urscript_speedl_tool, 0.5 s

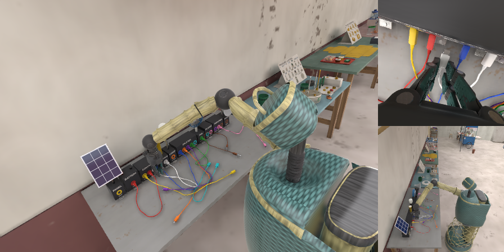R -319 914 986, 1 100 0, 75 -1 66, 17. Base. Camera 976, -7 52 85, 99 14 0

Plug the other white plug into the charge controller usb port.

speedl(in_tool([0.015, -0.002, 0.008, 0.00, 0.00, 0.00]), a=5)
rq_move(255)
set_base([0.000, 0.000, 0.000])
